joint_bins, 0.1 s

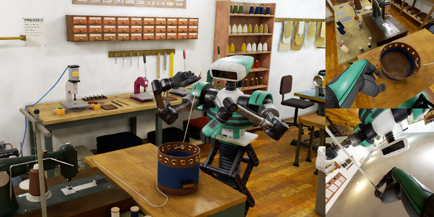R joints 73 10 -23 75 149 -88 -149, 424 19 1411, -5 92 38, -100 -4 -4, 0, tips 16 36 124, 17 55 125, 7 45 63, -10 42 56, -22 42 51. L joints 82 41 -50 79 89 -96 27, 537 168 1139, -44 -30 -85, -88 33 34, 8, tips 15 -30 125, 15 -64 126, 7 -43 74, -10 -40 66, -22 -39 60. Torso joints 296. Base. Camera 1899 1003 1708, -75 -62 -25, -64 77 2

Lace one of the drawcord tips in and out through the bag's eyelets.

138 128 129 129 123 141 132 0 128 128 128 128 128 128 128 128 128 128 128 128 128 128 128 128 128 128 127 128 128 127 22 128 128 128 128 128 128 128 128 128 128 128 128 128 128 128 129 128 128 128
